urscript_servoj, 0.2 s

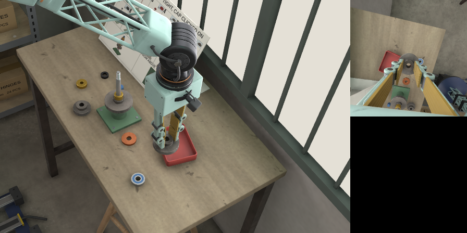R joints 33 51 68 1 61 -128, 835 -529 207, -1 2 -100, -100 -7 1, 34. Torso joints 161. Camera 309 -1225 1379, 39 49 -78, 84 -54 7
servoj([0.5841, 0.8987, 1.1890, 0.0105, 1.0673, -2.2330])
rq_move(205)
set_torso([0.161])

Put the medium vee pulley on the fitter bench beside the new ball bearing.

servoj([0.6051, 0.9510, 1.1756, 0.0021, 1.0137, -2.2500])
rq_move(219)
